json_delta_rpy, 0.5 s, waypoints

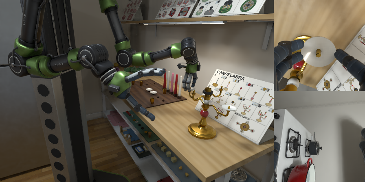R 437 -286 342, 97 -18 -14, 14 -2 99, 126, tips 0 -75 146, 12 74 147, -12 74 147. L 565 206 208, 1 -4 -100, 46 89 -3, 49, tips 0 33 145, 12 -32 146, -12 -33 146. Base. Camera 504 -754 535, -23 90 -36, 97 25 0

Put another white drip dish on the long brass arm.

{"right": {"position": {"x": -0.5, "y": 0.9, "z": 0.4}, "thumb": {"thumb_x": 0.0, "thumb_y": 0.1, "thumb_z": 0.0}, "index": {"index_x": 0.0, "index_y": -0.1, "index_z": 0.1}, "middle": {"middle_x": 0.0, "middle_y": -0.1, "middle_z": 0.0}}, "left": {"position": {"x": -0.2, "y": -0.3, "z": -0.1}, "rotation": {"roll": -0.1, "pitch": 0.3, "yaw": 0.7}, "grip": 0.49, "thumb": {"thumb_x": 0.0, "thumb_y": 7.8, "thumb_z": 0.1}, "index": {"index_x": 0.0, "index_y": -7.5, "index_z": 0.1}, "middle": {"middle_x": 0.0, "middle_y": -6.8, "middle_z": 0.1}}, "base": {"forward": 0.4, "left": 1.0, "turn_left": 0.0}}
